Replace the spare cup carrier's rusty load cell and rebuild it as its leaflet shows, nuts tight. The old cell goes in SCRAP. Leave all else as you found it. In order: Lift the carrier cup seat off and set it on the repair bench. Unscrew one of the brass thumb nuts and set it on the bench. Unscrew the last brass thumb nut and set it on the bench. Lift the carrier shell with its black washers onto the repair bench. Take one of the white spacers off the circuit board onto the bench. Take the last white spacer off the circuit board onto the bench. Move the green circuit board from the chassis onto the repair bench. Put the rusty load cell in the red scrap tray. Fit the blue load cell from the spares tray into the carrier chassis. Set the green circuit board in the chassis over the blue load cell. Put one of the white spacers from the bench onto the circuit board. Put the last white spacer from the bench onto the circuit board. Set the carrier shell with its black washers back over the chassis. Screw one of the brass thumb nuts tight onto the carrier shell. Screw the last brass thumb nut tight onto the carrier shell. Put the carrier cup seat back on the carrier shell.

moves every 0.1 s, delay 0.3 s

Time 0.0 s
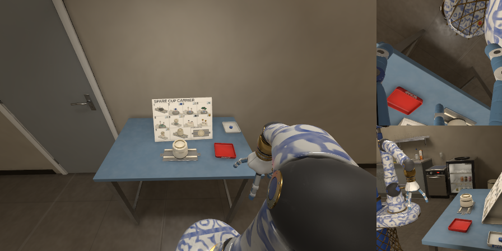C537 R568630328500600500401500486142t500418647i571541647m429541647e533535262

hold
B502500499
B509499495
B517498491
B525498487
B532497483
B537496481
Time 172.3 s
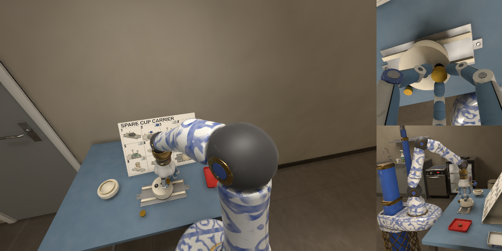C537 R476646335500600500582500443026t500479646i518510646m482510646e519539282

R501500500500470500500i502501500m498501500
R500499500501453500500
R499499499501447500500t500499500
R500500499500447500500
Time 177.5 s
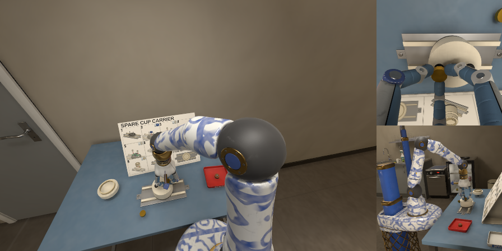C537 R476646335500600500409500542020t500482645i516509646m485509645e524539286

R500499499501554500500
R500499499500554500500
R500499500500554501500
R500499500500553500500m514489491
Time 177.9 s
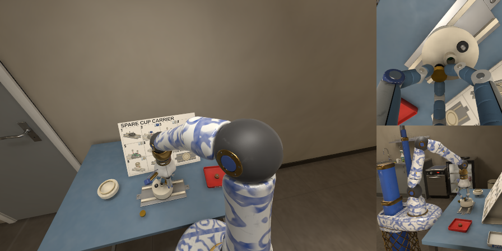C537 R476646335500600500469500595020t500482646i516509646m485509645e522539285

R500499499500554500500
R500499500500554500500
R500499500500553500500
R500499500500554500500
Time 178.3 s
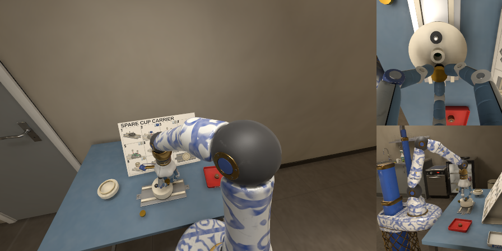C537 R476646335500600500550500587020t500482646i516509646m485509645e521539284

R500499500500554500500
R500499500500553500500t500511495i486492493m513491493
R500499500500553500500t500505498i494497497m505496497
R500499500500552500500t500499500i501500500m499500500
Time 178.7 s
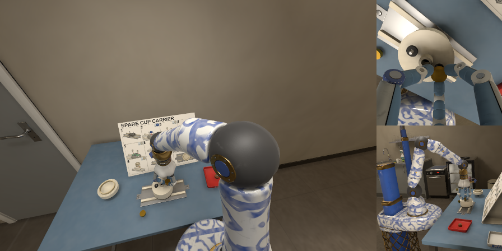C537 R476646335500600500598500521020t500482646i516509646m485509645e520539283

R500499500500535500500t500499500i501500500m499500500
R500499500500514500500t500498500i501501500m499500500
Rt500498500i501501500m498501500
Rt500497500i502502500m497501500
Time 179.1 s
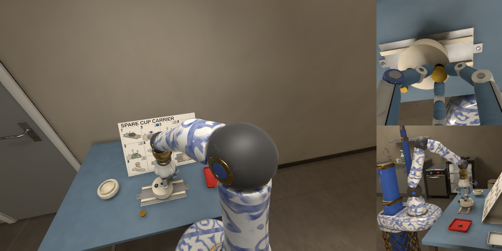C537 R476646335500600500588500452022t500481646i516509646m484510646e519539282

hold
R500500500500498500500t500498500i503502500m498501500
R500500500501481500500t500498500m498501500
R500500500501459500500m498501500
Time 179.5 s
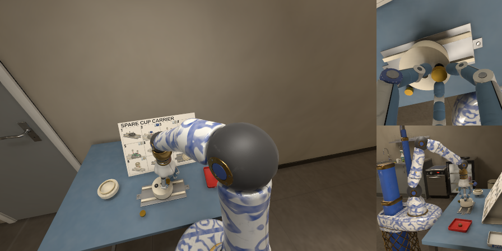C537 R476646335500600500581500441028t500478646i519510646m481511646e519539282

R501499500500449500500i501501500
R500500500500446499500
R500500500500446499500t500499500
R500500500500446500500
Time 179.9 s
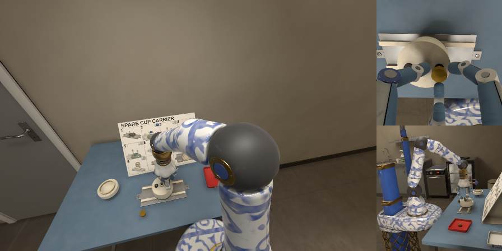C537 R476646335500600500598500479033t500476646i521512646m479512646e519538282

R500499500500447500500
R500499500500446500500
R500500500500446500500
R501500500500446500500
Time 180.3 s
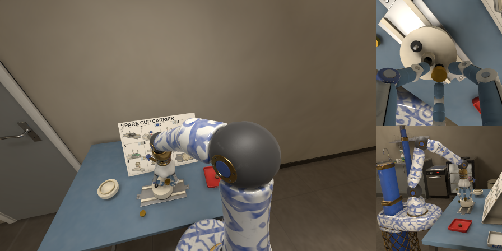C537 R476646335500600500581500558034t500475646i521512646m478512646e520539283

R500500500500446500500
R500500500500447500500
R500500500500447499500
R500499500500446499500e505501506
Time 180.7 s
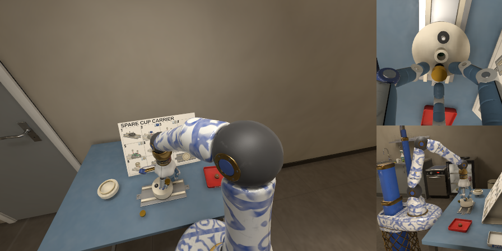C537 R476646335500600500511500599034t500475646i522512646m478512646e521538283

R500499500500446500500
R501500500500446500500
R500500500500446500500
R499500500500447499500
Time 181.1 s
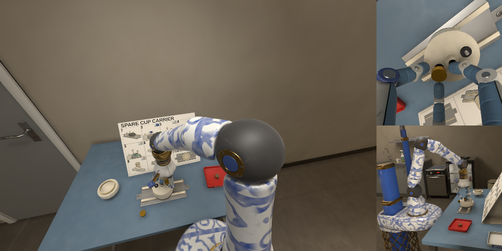C537 R476646335500600500434500575034t500475646i522512646m478512646e523539285

R500500500500446499500
R500500500500446500500
R500499500500447500500
R500499500500446500500
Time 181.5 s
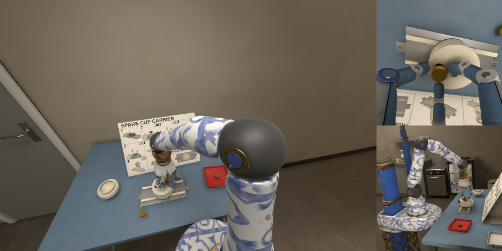C537 R476646335500600500401500513034t500475646i522512646m478512646e524539286

R500500500500446500500
R501500500500447500500
R501500500500447499500
R500500500500446499500i499499500
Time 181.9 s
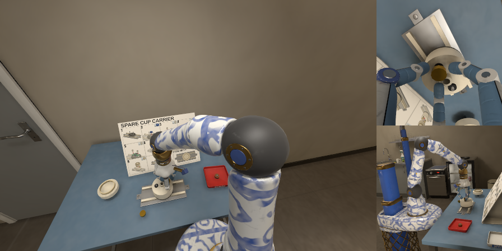C537 R476646335500600500432500427034t500475646i522512646m478512646e526539288

R500500500500446500500t500506500i494497500m505497500
R500500500500448500500t500511500i491495500m509495500
R500500499500465500500t500508500i494497500m507497500
R500500500500486500500t500503499i495497498m505498498
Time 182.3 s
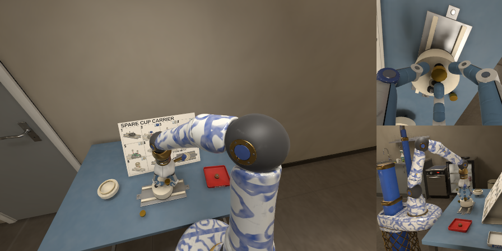C537 R476646335500600500507500400034t500475646i521512646m478512646e528540290

Rt500507496i489492493m511495494
Rt500510494i486490491m513493492
R500499500500502501500t500508496i489492493m512494494
R500499500500519501500
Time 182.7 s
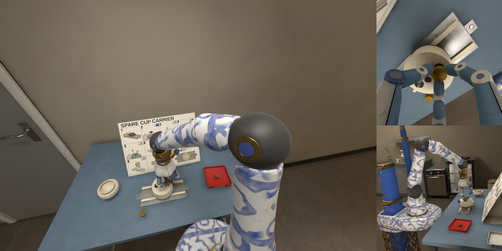C537 R476646335500600500548500412022t500481647i516510647m483509646e530540292

R500499500500541500500
R500499500500552500500t500509496i487493493
R500499500500554500500t500510495i485492492m513492493
R500499500500554500500t500512494i483491491m514491492
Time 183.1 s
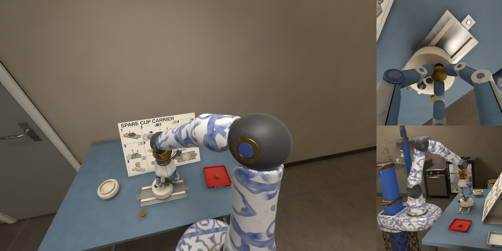C537 R476646335500600500528500404021t500481646i516509646m484509646e530540291

R500499500500554500500i483490490m515491491
R501499500500554500500
R501499500500553500500t500512494
R500499500500554500500
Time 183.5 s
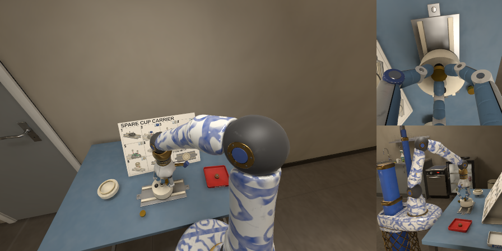C537 R476646335500600500448500415020t500482645i516509646m484509645e527539288

R500499500500554500500
R501499500500553500500
R501499500500553501500
R500499500500554501500
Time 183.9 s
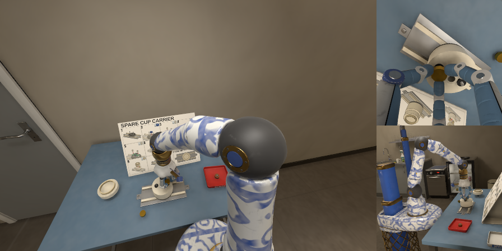C537 R476646335500600500404500471020t500482645i516509646m485509645e525539287

R500499499500554500500
R500499499500554500500
R500499500500553500500
R500499500500554500500
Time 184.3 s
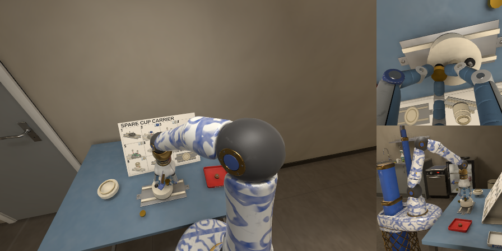C537 R476646335500600500420500560020t500482645i516509646m485509645e523539285

R500499500500554501500
R500499499500553501500
R500499499500554500500
R500499500500554500500
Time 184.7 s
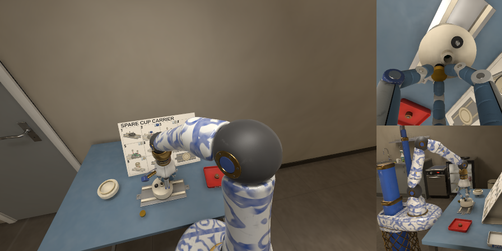C537 R476646335500600500490500600020t500482645i516509646m485508645e522539284

R500499500500554500500
R500499500500554500500
R500499500500554500500
R500499500500554501500
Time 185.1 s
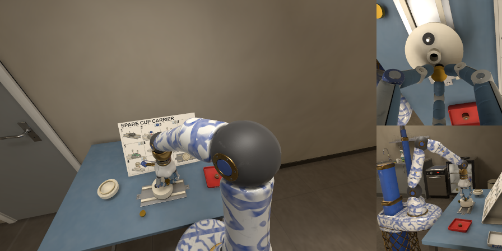C537 R476646335500600500559500581020t500482645i516509646m485509645e521539283

R500499500500554501500t500510495i485492492m513491493
R500499500500554500500t500504498i494496497m505496497
R500499500500553500500t500499500i501500500m500501500
R500499500500535500500i501501500m499501500
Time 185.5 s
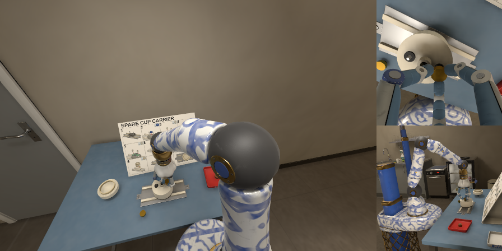C537 R476646335500600500600500501020t500482645i516509646m485509645e520539282

R500499500500513500500t500499500i501501500m499501500
Rt500498500i501501500m498500500
Rt500497500i502502500m498501500
R500500500
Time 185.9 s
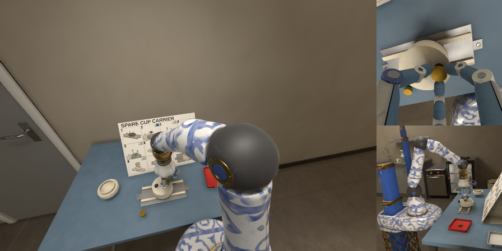C537 R476646335500600500582500443024t500480646i517509646m483510646e519538282

R500500500500497500500i503502500m498501500
R500500500500479499500t500499500m498501500
R500500500500458499500t500498500m498501500
R500500500500448500500t500498501m498501501
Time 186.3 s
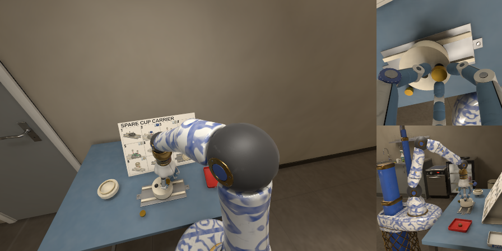C537 R476646335500600500581500442029t500477646i519511646m481511646e519538282

R501499500500446500500
R501499500500447500500
R500500500500446500500i501501500
R500500500500446500500
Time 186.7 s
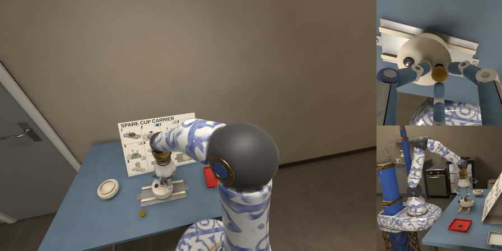C537 R476646335500600500600500502033t500475646i521512646m479512646e519539282

R500500500500446500500
R500500500500447500500
R500500500500447500500
R500499500500446500500
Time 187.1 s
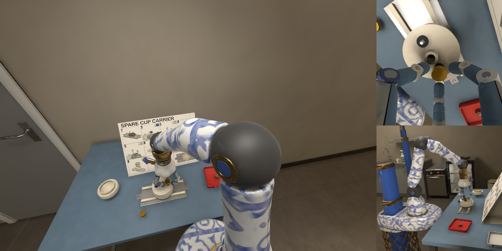C537 R476646335500600500566500575035t500475647i522513646m478512647e520538283

R500499500500446500500e505501505
R500500500500446499500
R500500501500446499500
R500500500500447500500
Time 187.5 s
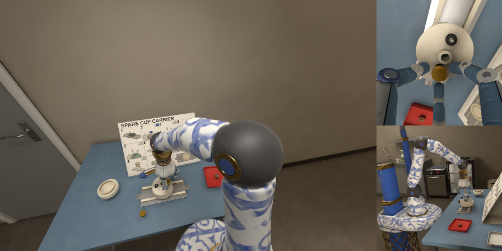C537 R476646335500600500489500599035t500475647i522513646m478512647e522538283

R500500500500447500500
R500499500500446500500
R500499500500446500500
R501500500500447500500
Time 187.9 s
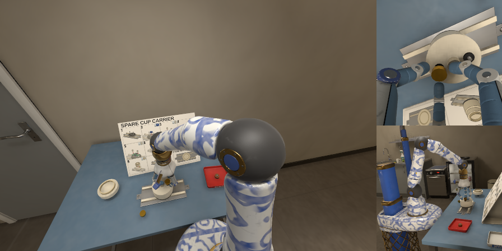C537 R476646335500600500419500559035t500475647i522513646m478512647e523539285

R500500500500447499500
R500500500500446499500
R500500500500446500500
R500500500500447500500
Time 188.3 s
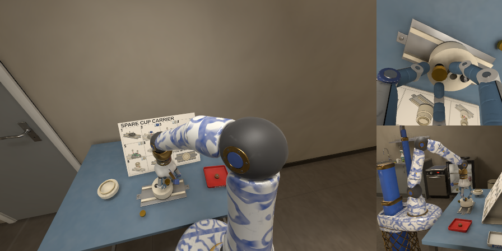C537 R476646335500600500402500480035t500475647i522513646m478512647e525539286

R500500500500447500500
R500499500500446500500
R500499500500446500500t500502500i499499500m503499500
R500500499500446500500t500508500i494496500m507496500e509502508
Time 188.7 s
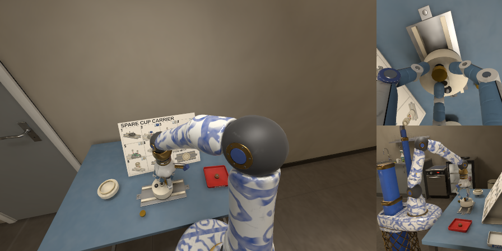C537 R476646335500600500449500414035t500475647i522513646m478512647e526539288

R500500500500449500500t500511500i490494500
R501500500500467500500t500505500
R500500499500488500500t500500499i496498500m501500499
Rt500506497i495497497m509496496
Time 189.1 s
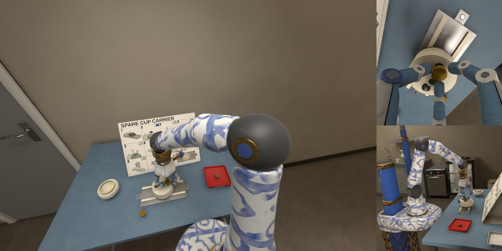C537 R476646335500600500519500402030t500477647i521512646m481511647e529540291

Rt500513494i489493493m516493492
Ri488493492m515492492
hold
R500499500500511500500t500512495i487492493m514492493
